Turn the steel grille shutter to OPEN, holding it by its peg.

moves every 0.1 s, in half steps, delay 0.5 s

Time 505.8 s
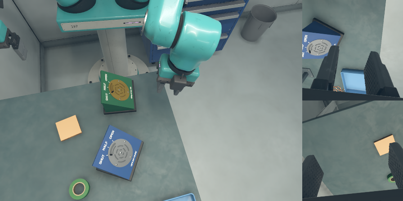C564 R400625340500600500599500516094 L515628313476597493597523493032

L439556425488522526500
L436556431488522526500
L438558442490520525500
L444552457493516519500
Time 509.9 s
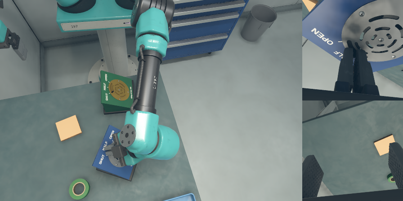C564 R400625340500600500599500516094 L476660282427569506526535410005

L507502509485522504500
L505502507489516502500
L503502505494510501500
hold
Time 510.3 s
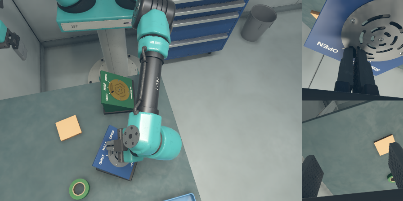C564 R400625340500600500599500516094 L477661285426566513501520402005

L502500500
hold
hold
L502500500500500498516
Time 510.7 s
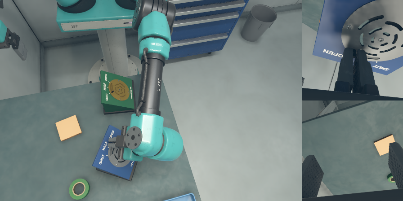C564 R400625340500600500599500516094 L478661287426566516490512401005

hold
hold
hold
hold
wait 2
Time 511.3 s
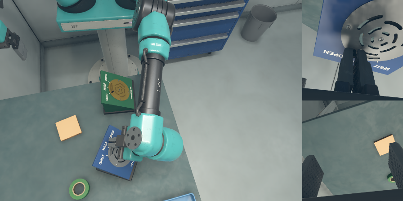C564 R400625340500600500599500516094 L478661287427566516490512401012

L510492504500500500540
L519480507500500500540
L532462515500500500540
L538452526500500500540
L542442539500500500540
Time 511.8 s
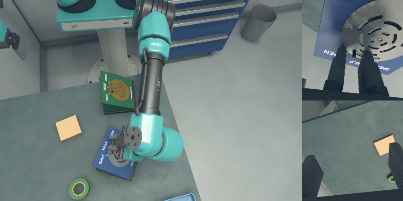C564 R400625340500600500599500516094 L478661287427566516490513401021

L539442547500500500540
L535444550500500500535
L525454545
L517468535
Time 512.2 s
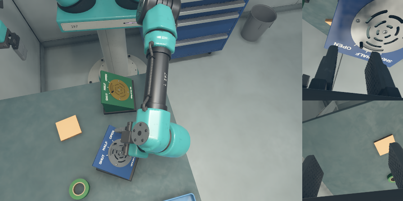C564 R400625340500600500599500516094 L484654290427566516490512401050

L510478524
L504490513
L501496504
hold
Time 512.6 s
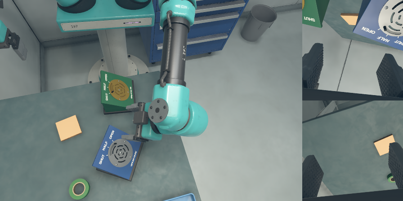C564 R400625340500600500599500516094 L492641301427566515491512401091

hold
hold
hold
hold
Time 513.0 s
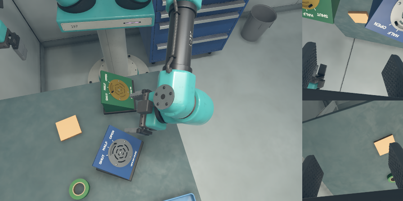C564 R400625340500600500599500516094 L493639303427566516490513401094

hold
hold
hold
hold
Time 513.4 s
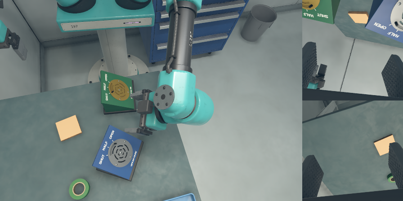C564 R400625340500600500599500516094 L493639303427566516490513401094

hold
hold
hold
hold
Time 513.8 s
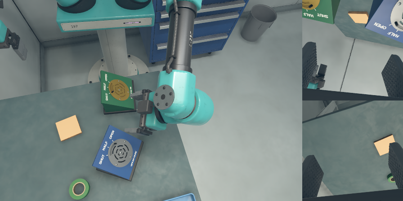C564 R400625340500600500599500516094 L493639303427566516490513401094

done
